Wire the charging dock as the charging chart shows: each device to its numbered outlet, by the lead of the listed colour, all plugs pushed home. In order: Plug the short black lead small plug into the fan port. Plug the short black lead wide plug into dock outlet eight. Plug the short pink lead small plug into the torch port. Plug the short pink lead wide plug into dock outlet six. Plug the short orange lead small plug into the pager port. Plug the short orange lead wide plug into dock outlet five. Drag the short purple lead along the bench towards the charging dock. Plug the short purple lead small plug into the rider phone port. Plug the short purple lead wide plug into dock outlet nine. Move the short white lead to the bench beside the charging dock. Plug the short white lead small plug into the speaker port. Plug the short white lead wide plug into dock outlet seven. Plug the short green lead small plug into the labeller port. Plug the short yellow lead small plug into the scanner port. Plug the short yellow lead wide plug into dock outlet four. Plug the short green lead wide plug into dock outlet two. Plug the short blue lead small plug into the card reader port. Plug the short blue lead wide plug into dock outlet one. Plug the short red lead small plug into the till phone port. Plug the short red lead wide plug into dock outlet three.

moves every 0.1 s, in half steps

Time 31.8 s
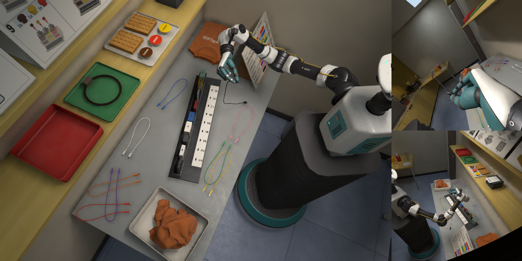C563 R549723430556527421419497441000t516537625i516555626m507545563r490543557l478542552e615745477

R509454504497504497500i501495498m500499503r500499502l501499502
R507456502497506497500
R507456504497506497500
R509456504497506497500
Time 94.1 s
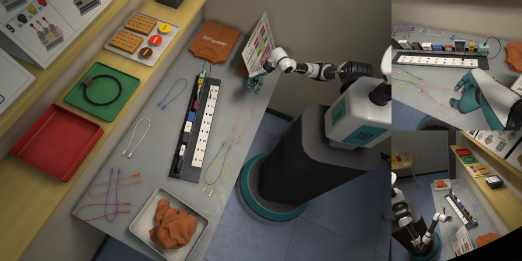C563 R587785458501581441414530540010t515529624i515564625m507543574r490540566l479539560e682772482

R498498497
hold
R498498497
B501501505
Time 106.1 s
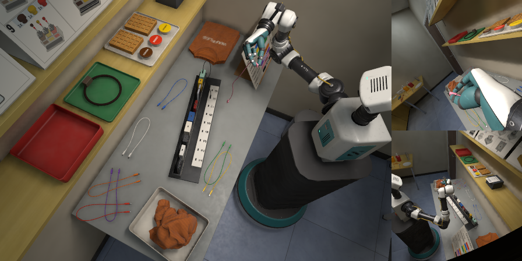C563 R564688422516542411401500483000t517538624i516556626m507544566r490542559l479541553e616739487

R503496497
hold
R503496497
hold
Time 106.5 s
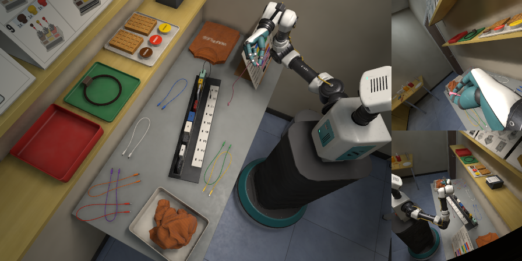C563 R564688422515542411401500483000t517538624i516556626m507544566r490542559l479541553e617739488

hold
hold
hold
hold
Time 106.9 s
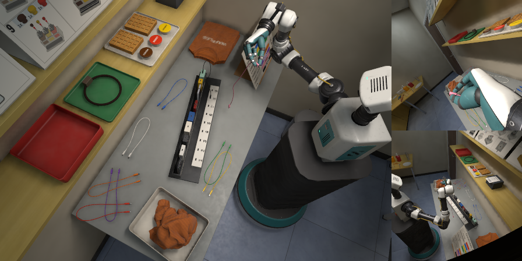C563 R564688422516542411401500483000t517538624i516556626m507544566r490542559l479541553e617739488

hold
hold
hold
hold
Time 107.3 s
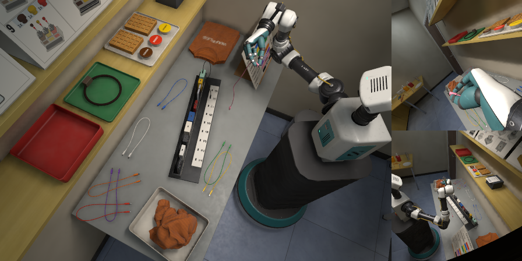C563 R564688422516542411401500483000t517538624i516556626m507544566r490542559l479541553e617739488

hold
hold
hold
hold
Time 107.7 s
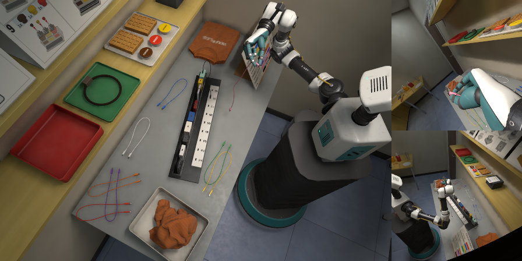C563 R564688422516542411401500483000t517538624i516556626m507544566r490542559l479541553e617739488

hold
hold
hold
hold
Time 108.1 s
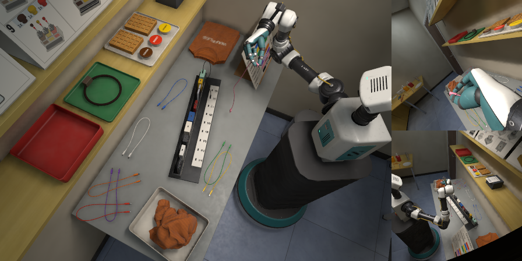C563 R564688422516542411402500483000t517538624i516556626m507544566r490542559l479541553e617739488

hold
hold
hold
hold
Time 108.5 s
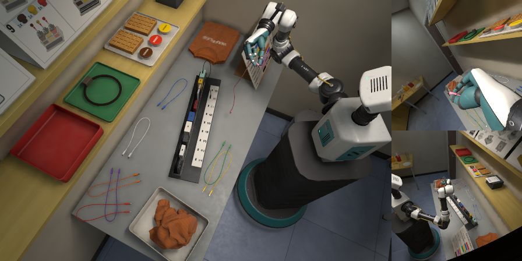C563 R564688422516542411402500483000t517538624i516556626m507544566r490542559l479541553e617739488

hold
hold
hold
hold
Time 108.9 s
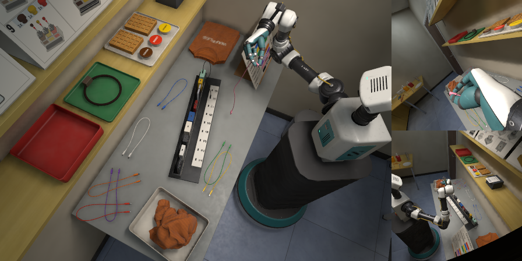C563 R564688422516542411401500483000t517538624i516556626m507544566r490542559l479541553e617739488

hold
hold
hold
hold
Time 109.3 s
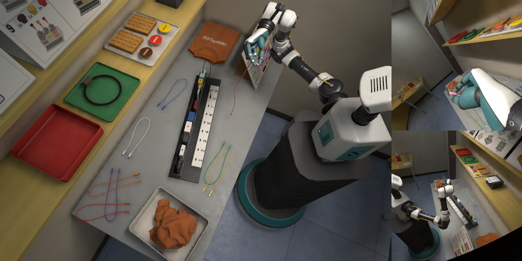C563 R564688422516542411401500483000t517538624i516556626m507544566r490542559l479541553e617739488

hold
hold
Rt500505499m500500501
hold
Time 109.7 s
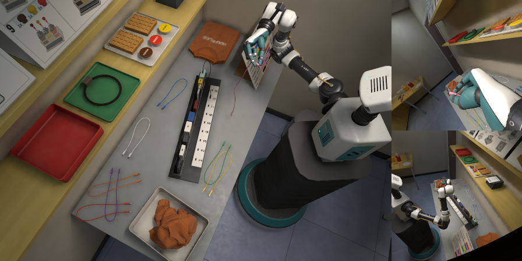C563 R564688422516542411401500483000t517538625i516556626m507544567r490542559l479541553e617739488

hold
hold
hold
hold
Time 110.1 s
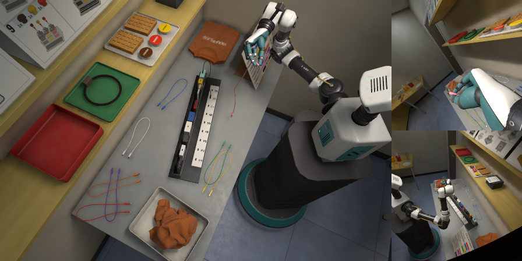C563 R564688422516542411401500483000t517537625i516556626m507544567r490542559l479541553e617739488

R522500467513488502500
R542504438526478505500
R557506415536470508500t500507498i501493498
R555508416539470512500t500508497i501492497m500500499
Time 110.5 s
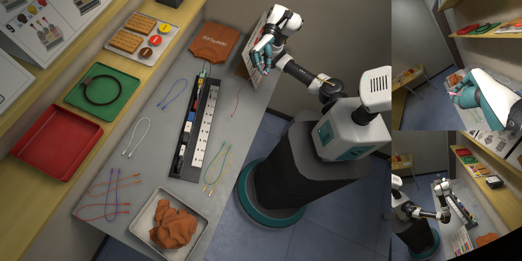C563 R573690411526557422405500469000t516538625i516556626m507544567r490542559l479541553e605739479

R549506425535474513500t501509497i502490497m500500498r500500499l500500499
R540504443528480511500t501510497i502489496m500500497r500501498l500501499
R525500470516490506500t501511497i502488496l500501498
Rt501508498i501492497m500501498
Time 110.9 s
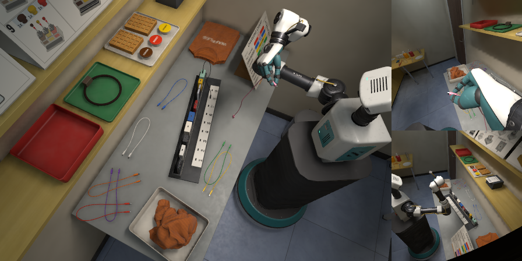C563 R579692402530571436409501458000t517538625i516555626m507544564r490543557l478541552e591736464

R504496499501500502500t501506498i501494498m500501500l501500500
Rm500500502r500499501l500499501
Rl500499502
Rr500499502
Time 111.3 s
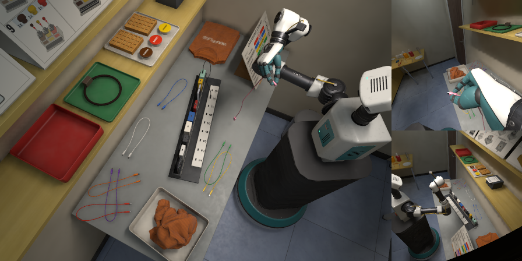C563 R579692403530571436409500458000t517538625i516555626m507544566r490542558l478541553e591736464

hold
hold
hold
hold
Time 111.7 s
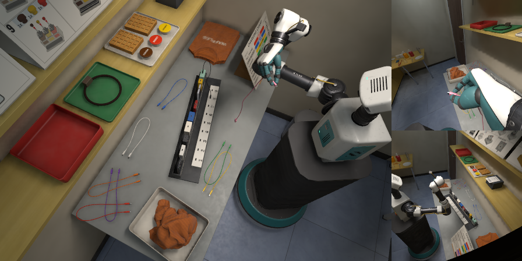C563 R579692403530571436409500458000t517538625i516555626m507544566r490542559l478540553e591736464

hold
R503512497500498500500
R503526495
R501530498
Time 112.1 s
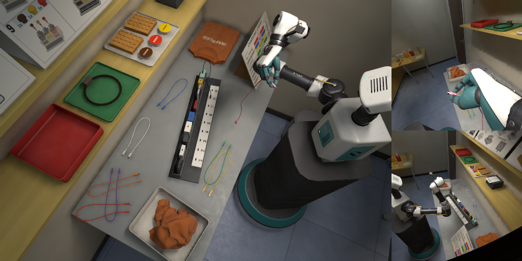C563 R579695402530571436410500457000t517538625i516555626m507544566r490542559l478540553e592738466

R501524498500498500500
R503520497
R503518495501498498500
R503518497
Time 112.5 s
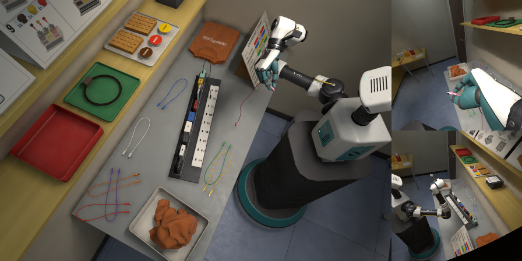C563 R579700403532571437410501456000t517538625i516555626m507544566r490542559l478540553e595742469

R501518498
R501518498500498500500
R501518498
R504518499
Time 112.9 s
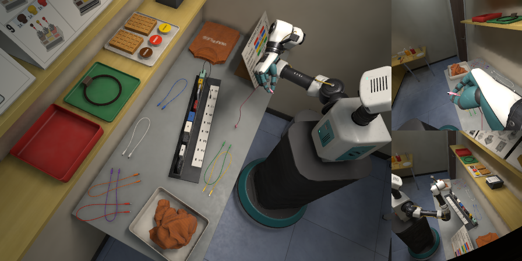C563 R579704403533571437411501455000t517538625i516555626m507544566r490542559l478540553e598745472

R502518501502498499500
R503518503
R504520507503498497500
R507526519505498496500
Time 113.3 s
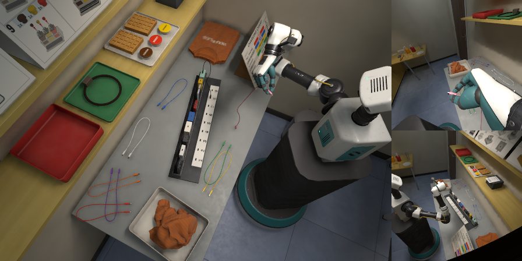C563 R580709404534571439411503454000t517538625i516555626m507544566r490542559l478540553e603746476

R512528534507498496500
R517528560513498496500
R522522583515498494500
R520514598514494492500
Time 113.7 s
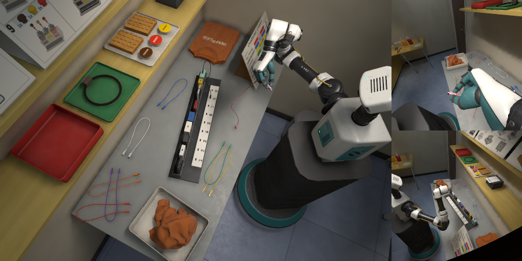C563 R583715418538574445412510453000t517538625i516555626m507544566r490542559l478540553e619742489

R517506603510492491500
R510496601504490493500t501508498i501493498
R501492598501492496500t501509497i501491497r500500499
R491506586502488499500t501510497m500500499r500501498l500501499
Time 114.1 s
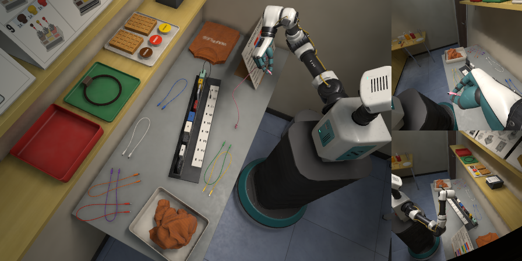C563 R585715439544574449416515448000t517538625i516555626m507544566r490542559l478540553e636732497

R489528576504484501500t500508498m500500498l500501498
R488552568510480499500t501509497i502490496r499501498
R491566569516478498500t501511497i502489496m500501498
R488572568518478499500t501512496i502488496
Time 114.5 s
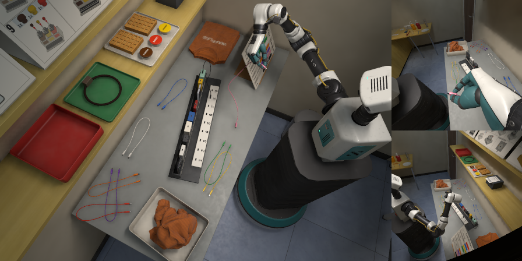C563 R583726454551577461424520438000t517538625i516555626m507545564r490543557l478541552e640731498

R480570568518484503500t501513496r500500499
R472566568519492507500i502487495
R464562569520498511500
R460558570523504514500
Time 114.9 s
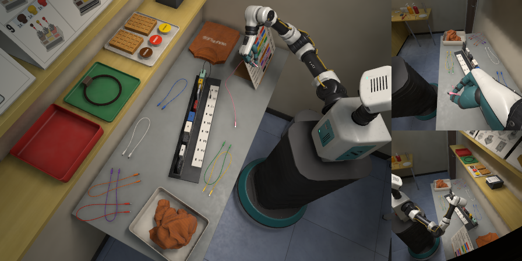C563 R577740469549583473426523437000t517538625i516555626m507545563r490543556l478541551e639734497

R456556571525508516500
R451552570528510517500
R446552565528512517500
R440552559530514518500
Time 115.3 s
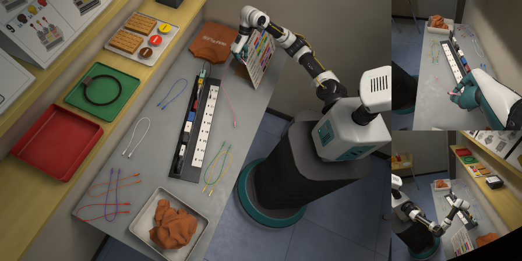C563 R567752483538591485419525447000t517538625i516555626m507545563r490543556l478541551e636739496

R434552554532518518500
R428552546532522518500
R421552535533526520500
R415550522533528522500
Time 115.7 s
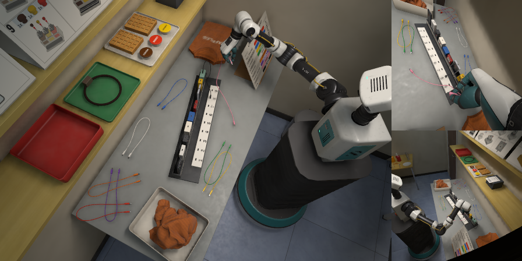C563 R552764494526597501409525466000t517538625i516555626m507545563r490543556l478541551e628750491

R410548511532530524500
R407544502530530525500
R405544494529532527500
R405544490531532529500
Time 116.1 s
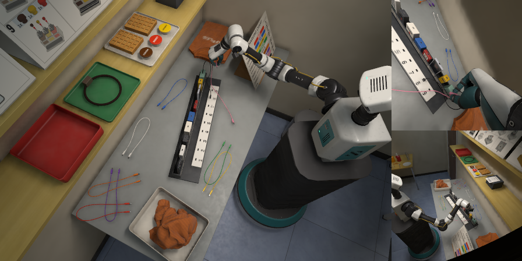C563 R533773495512598515402514489000t517538625i516555626m507545563r490543556l478541551e616764479

R407550489534532530500
R415560487541532528500
R429566485548530522500
R451568481547522511500
